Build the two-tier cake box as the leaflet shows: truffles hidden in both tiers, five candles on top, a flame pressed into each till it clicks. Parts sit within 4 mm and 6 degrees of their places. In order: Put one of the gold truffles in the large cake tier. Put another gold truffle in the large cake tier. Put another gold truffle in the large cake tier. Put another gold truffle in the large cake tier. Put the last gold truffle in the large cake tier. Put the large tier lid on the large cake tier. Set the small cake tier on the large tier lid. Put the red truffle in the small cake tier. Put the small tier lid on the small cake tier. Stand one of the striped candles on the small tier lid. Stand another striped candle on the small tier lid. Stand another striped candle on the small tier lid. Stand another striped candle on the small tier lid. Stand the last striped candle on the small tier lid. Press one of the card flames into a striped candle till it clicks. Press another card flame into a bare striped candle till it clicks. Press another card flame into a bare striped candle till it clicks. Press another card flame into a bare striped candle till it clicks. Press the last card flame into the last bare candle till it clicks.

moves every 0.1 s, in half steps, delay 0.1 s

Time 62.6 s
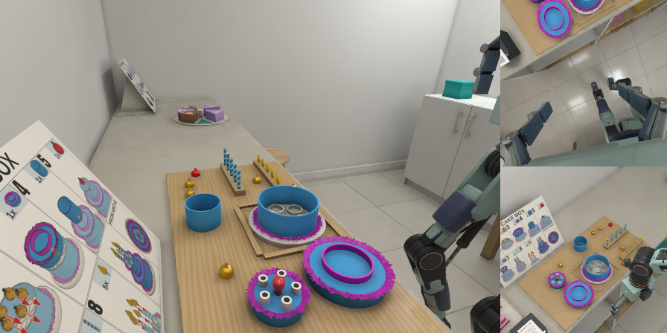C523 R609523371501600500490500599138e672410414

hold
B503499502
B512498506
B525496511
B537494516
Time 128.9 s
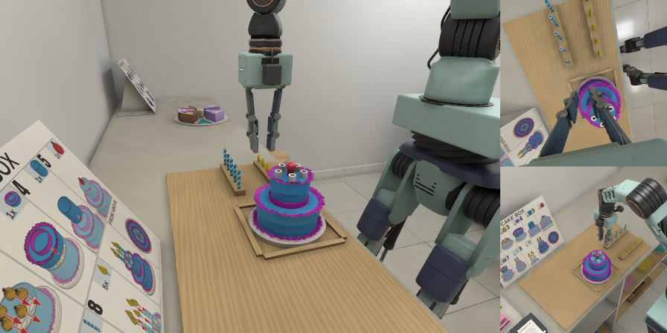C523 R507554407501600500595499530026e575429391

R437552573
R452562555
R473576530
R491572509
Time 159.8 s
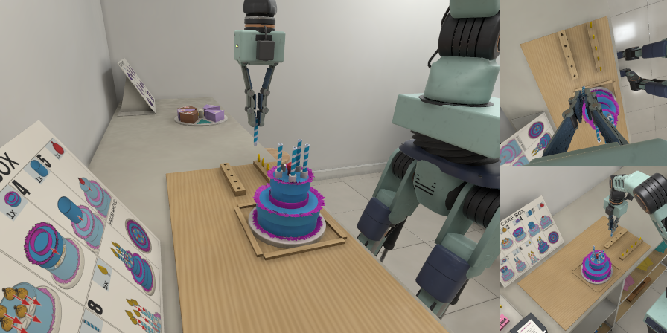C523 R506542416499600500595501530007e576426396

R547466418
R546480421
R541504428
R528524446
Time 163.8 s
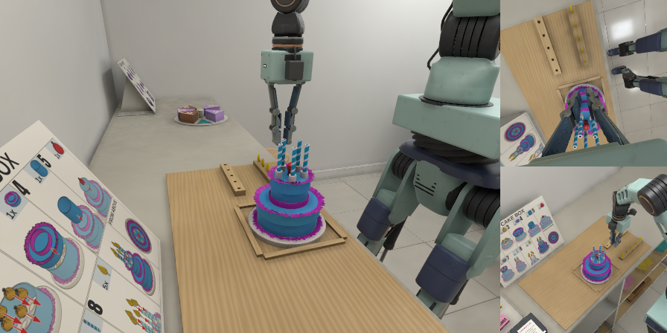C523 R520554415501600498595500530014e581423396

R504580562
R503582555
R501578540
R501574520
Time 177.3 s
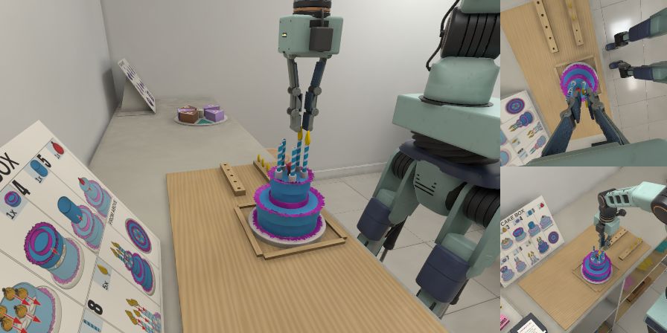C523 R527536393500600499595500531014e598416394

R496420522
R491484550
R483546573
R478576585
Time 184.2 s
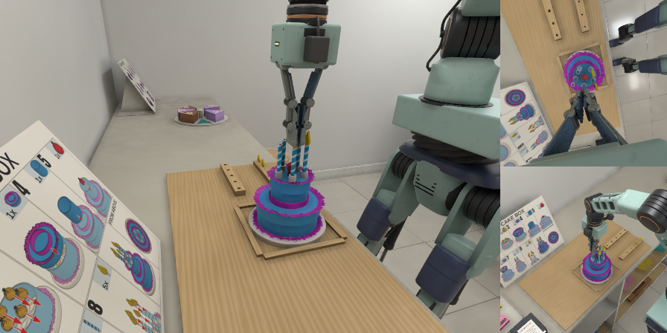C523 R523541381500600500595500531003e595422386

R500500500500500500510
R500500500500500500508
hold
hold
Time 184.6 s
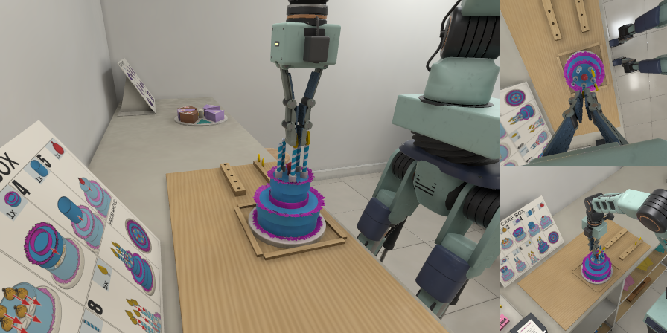C523 R523541381500600500595500531012e595422386

R500498500
R500476500
R500448500
R500424504
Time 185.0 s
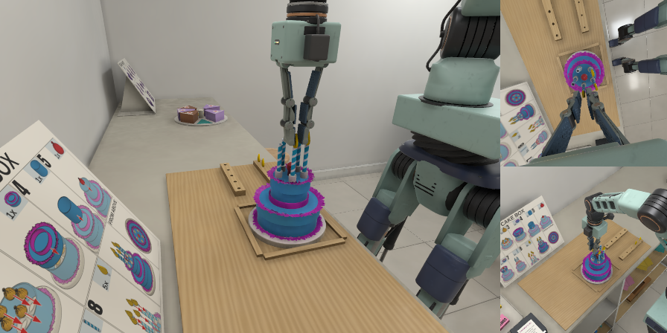C523 R522538381500600500595500531014e597420388

R498412513
R492450541
R489510572
R486548587
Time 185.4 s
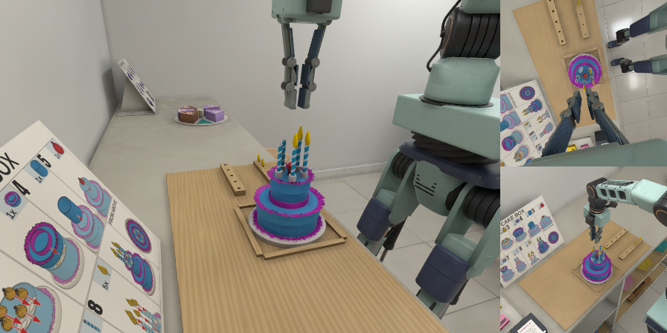C523 R522525385499600499595501531014e601416394

R487556589
R487556586
R487556589e452518499
R487554586
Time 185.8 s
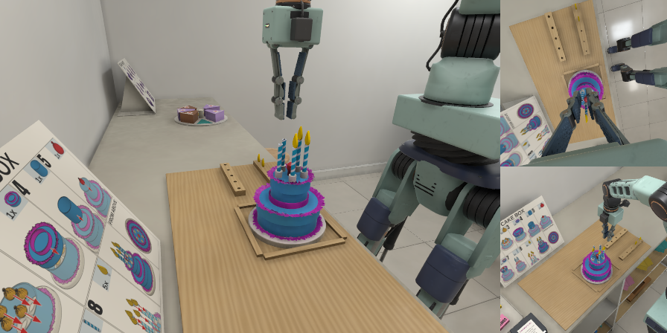C523 R519536404500600499595500531014e592418396

R487556586
R487556586
R487554586
R487554586
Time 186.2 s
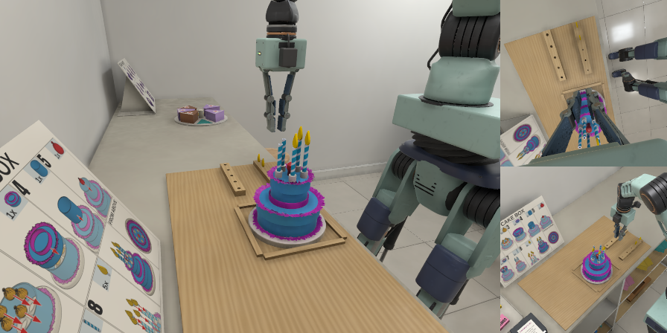C523 R516548423500600499595500531014e580423398

R486554587
R486554585
R487554586500502500500
R488560584
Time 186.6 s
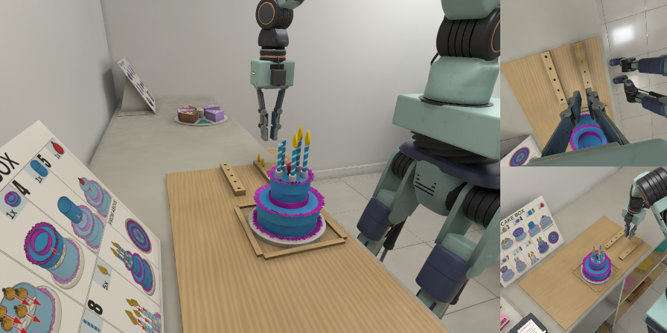C523 R514562444500600499595500531014e562432409

R489566572
R493572549
R496574522
R500562504
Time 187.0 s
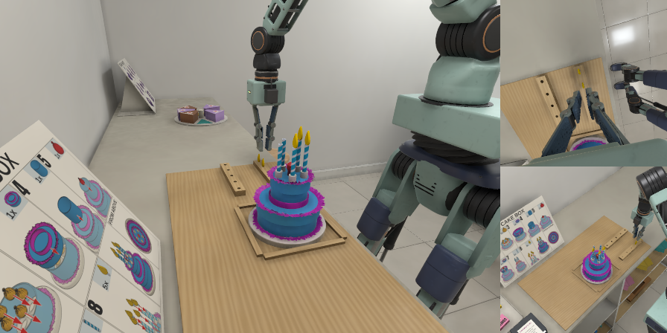C523 R512575457501600499595500530014e553439417

R500544500
R499524498
R499508498
hold
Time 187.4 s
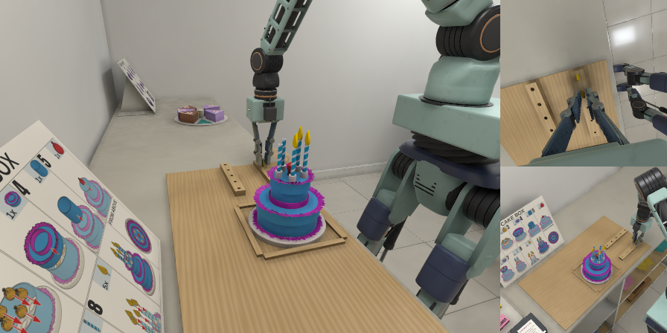C523 R512585458500600499595500530014e548445419

hold
R500500500500500500486
hold
hold
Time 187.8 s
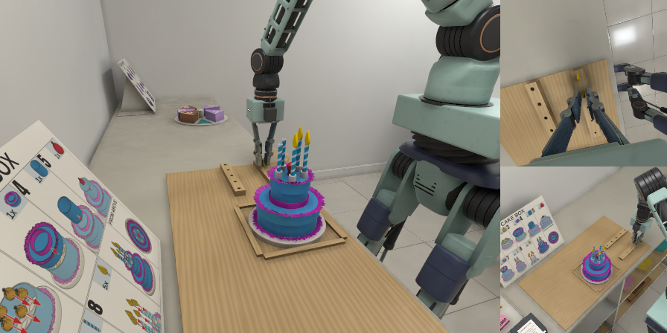C523 R512585458500600499595500530012e548445419

hold
R500498500
R500474500
R500444496e526468477
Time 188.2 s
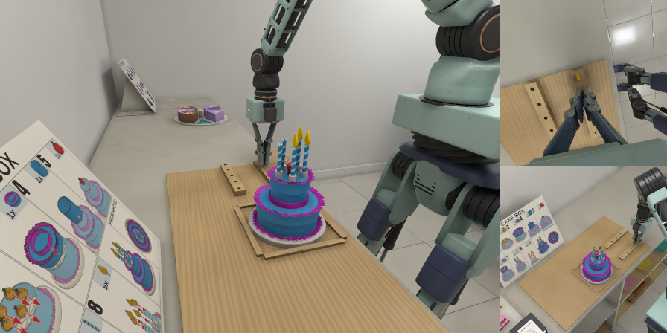C523 R512585458500600499595500530003e548445419

R504426473
R505426445
R505430425502500499500
R506436415
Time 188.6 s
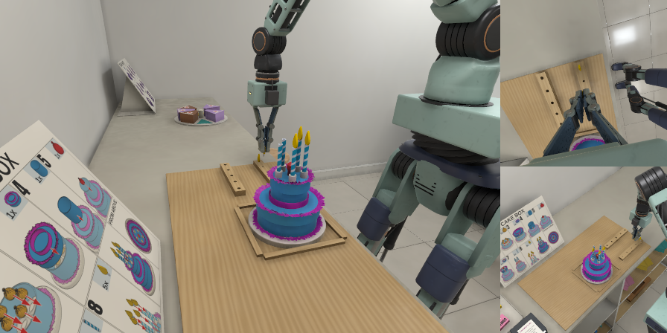C523 R512571452499600499595501530003e557436413

R507442412
R506442410
R508440409
R507442412
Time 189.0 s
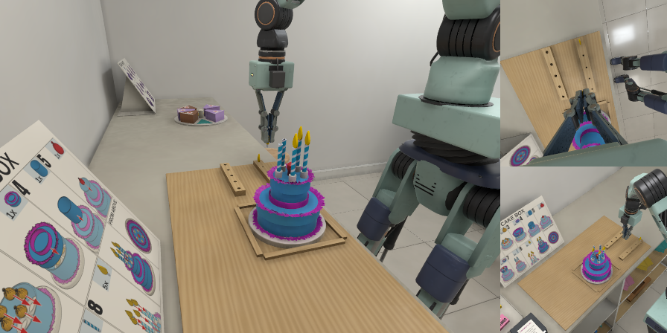C523 R513557433499600500595500530003e570428401

R506440410
R506440410
R506440410
R506442410e548488479
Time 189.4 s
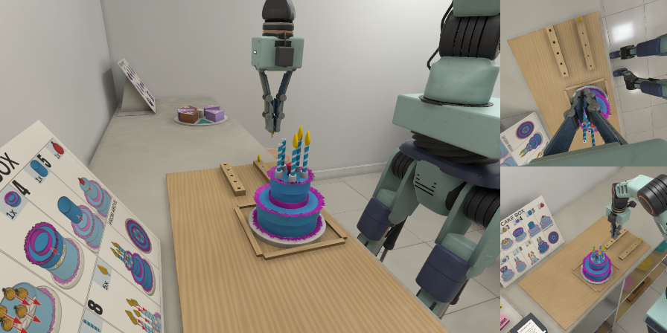C523 R515544413500600500595500530003e583422395

R507444412e543492479
R507444412
R506472422
R504510439
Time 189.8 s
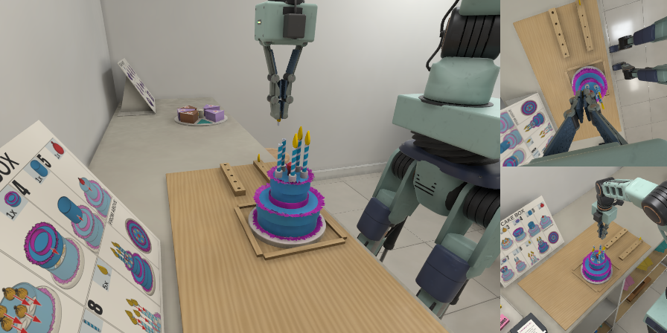C523 R516532394500600500595500530003e593419391

R502538465
R500542487
R500528500
R499512503
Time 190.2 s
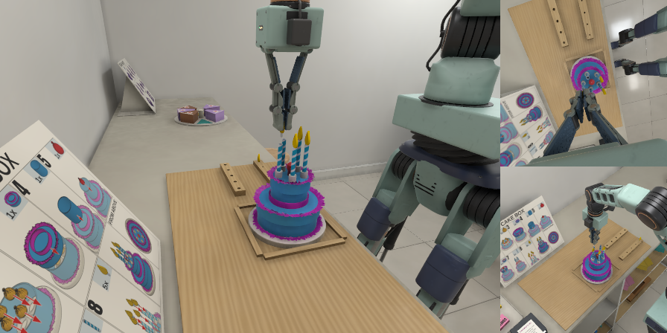C523 R516537385500600500595499530003e592422386

hold
hold
R500502500
R500504500
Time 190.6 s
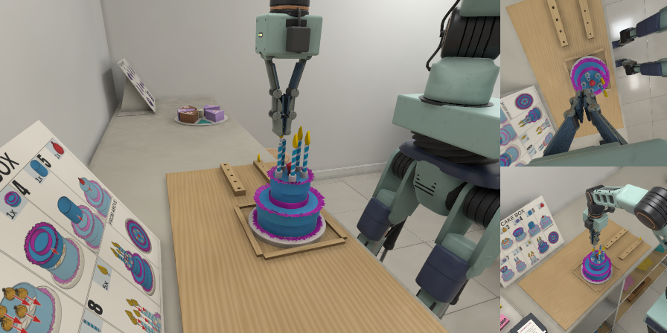C523 R516538386500600500595500530003e591423386

R500506500
R500510500
R500512500
R500512500
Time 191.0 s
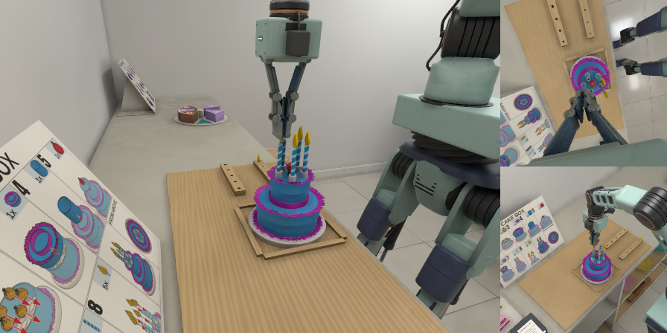C523 R516540385500600500595500530003e591423386

R503510501
R503508501
R502506499
hold
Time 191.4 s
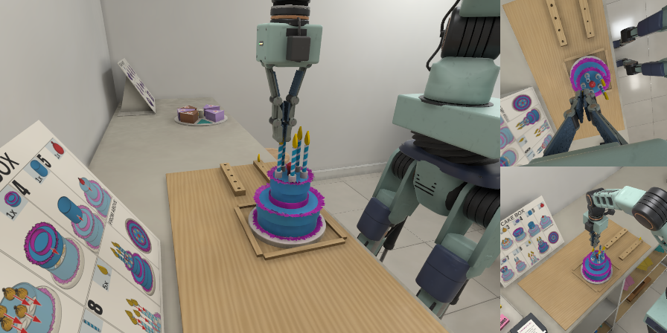C523 R517541386500600500595500530003e590424385

R500502500
R497500499
hold
R500500500
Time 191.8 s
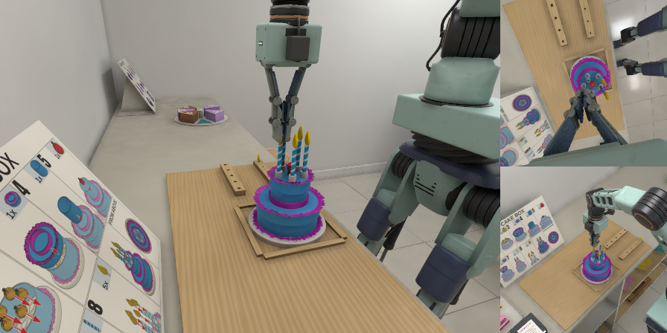C523 R516541386500600500595500530003e590424385

hold
hold
R500500500500500500510
R500500500500500500508
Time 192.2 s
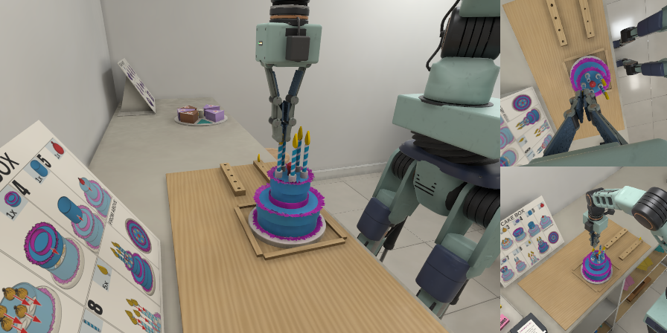C523 R516541386500600500595500530003e590424385

hold
hold
R499498498
R500474500
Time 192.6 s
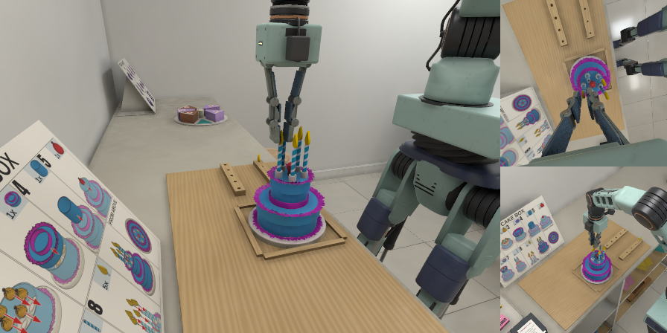C523 R516541386500600500595500530014e590424385

R500446500
R500422509
R499414519
R495456546
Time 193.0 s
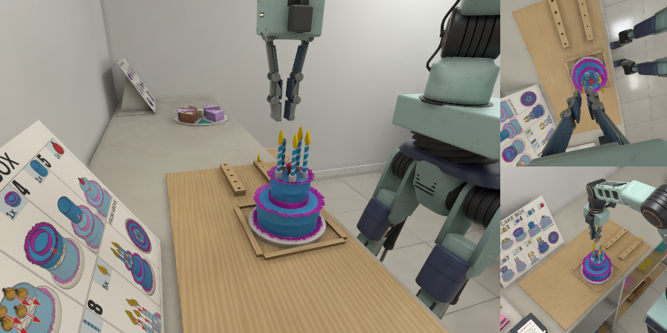C523 R516529387500600500595500530014e594420389

R492514577
R488550593
R490554592e461512503
R492554591e457516505
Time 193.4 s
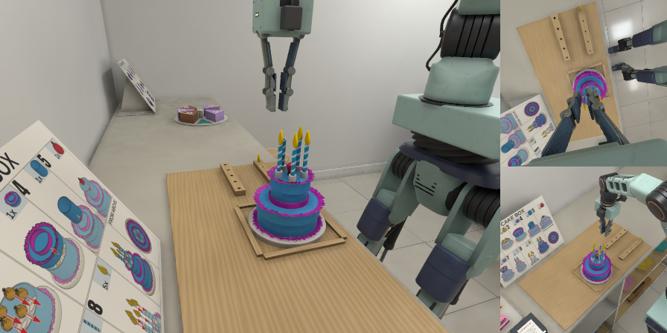C523 R515531403500600499595500530014e592418395

R490556592
R488556593
R489554590
R492554591
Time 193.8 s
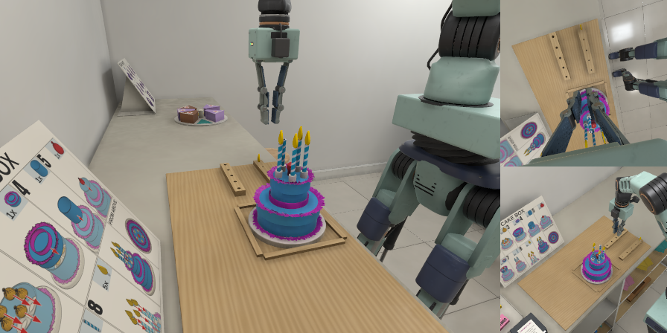C523 R513544423500600499595500530014e581422397

R492554591
R490554592
R489552590
R490554592
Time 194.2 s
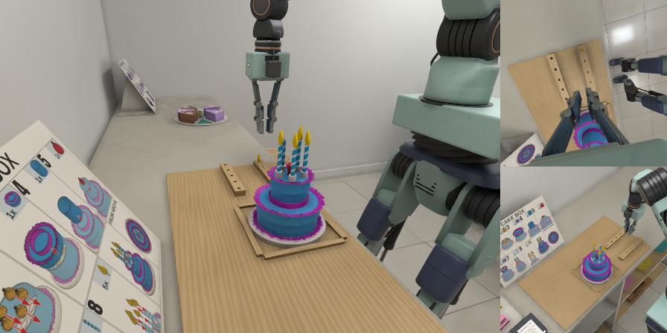C523 R511555443500600499595500530014e568428405

R491554589
R492560586
R493566579
R494570553e454550536
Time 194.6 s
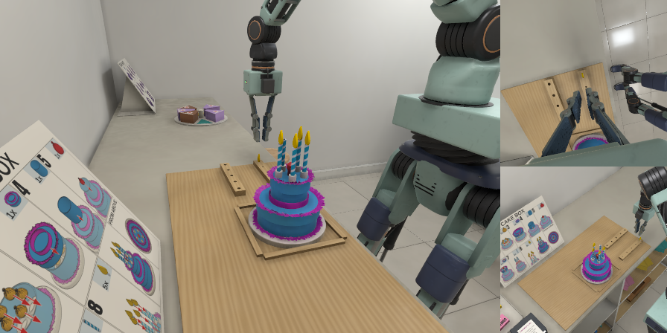C523 R509568462500600499595500530014e556437416

R496576527
R498566505
R500548500
R502524499
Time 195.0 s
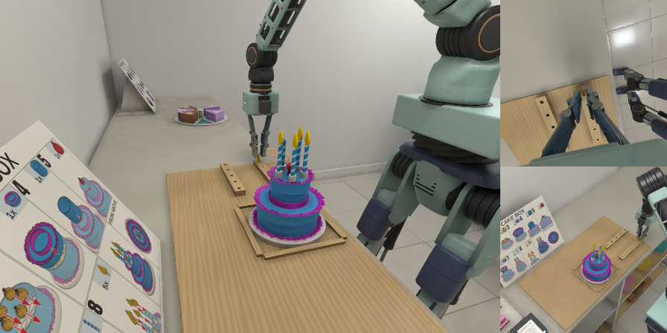C523 R509584467500600500595500530014e546448423

hold
R500500500
hold
R500500500500500500486
hold
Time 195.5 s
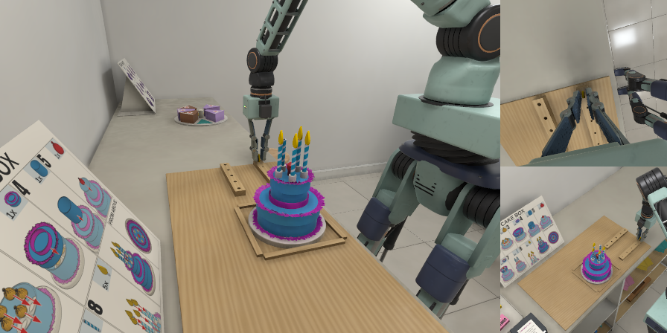C523 R509585467500600500595500530014e546449424

hold
hold
R500498500
R499476498
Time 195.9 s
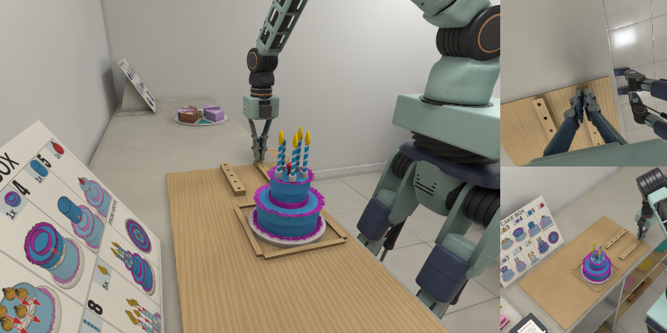C523 R509585467500600500595500530003e546449424

R500446496
R504428473
R510424447
R514432424
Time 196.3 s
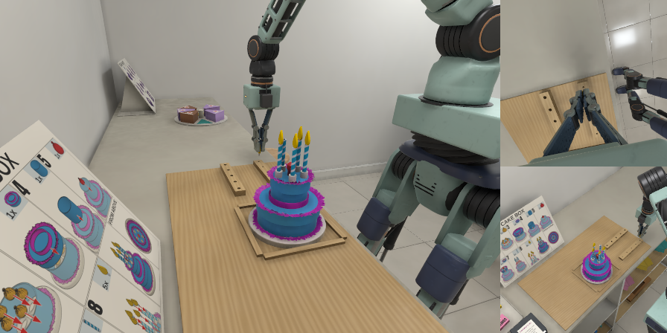C523 R509575465499600500595501530003e551442420

R513440414
R513444411
R512442409
R512442409
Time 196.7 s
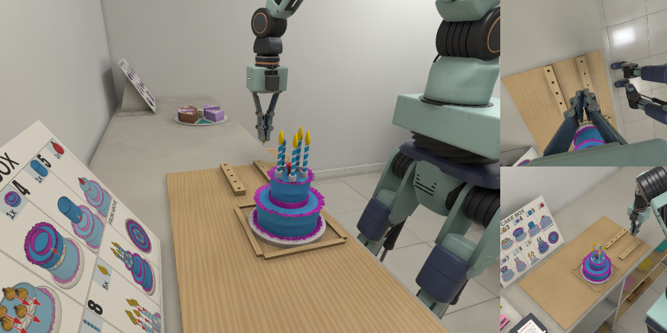C523 R511561447499600500595501530003e563431408

R513446411e559472454
R512444409
R513444411
R513444411
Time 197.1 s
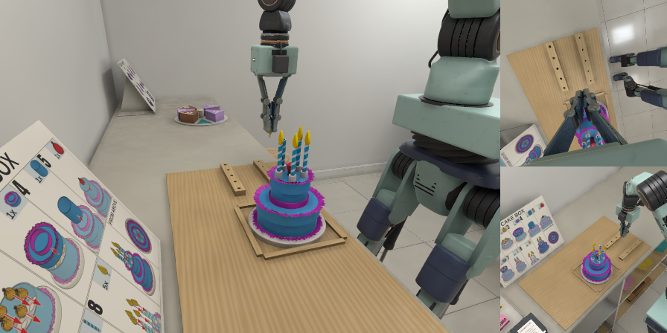C523 R514549427500600500595500530003e577424399

R512444412
R512446412
R512446409
R513468418
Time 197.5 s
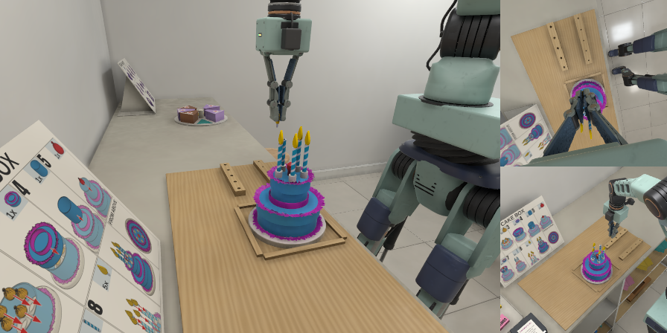C523 R517535406500600500595500530003e592418395

R509496429
R504524457
R500536484
R500528500
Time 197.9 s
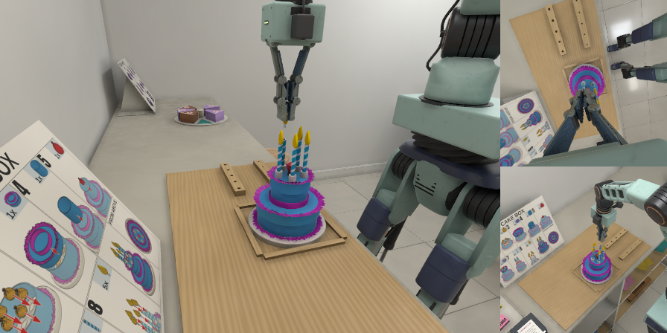C523 R519535393500600500595500530003e593420390

hold
hold
hold
R500502500
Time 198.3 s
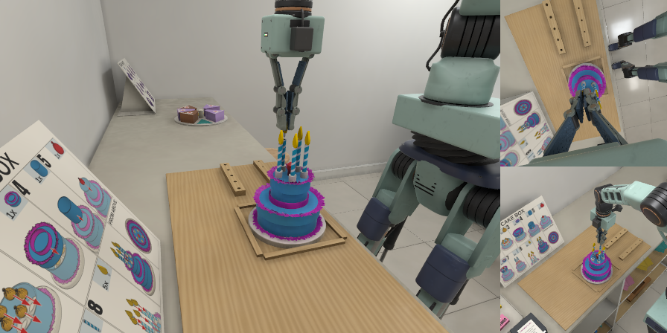C523 R519538393500600500595500530003e592420390

R500504500
R500508500
R500510500
R500510500
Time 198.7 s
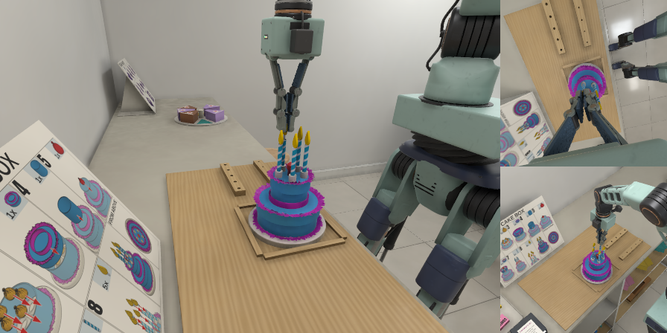C523 R519539393500600500595500530003e592420390

R500510500
R500512500
R501510497
R501506497
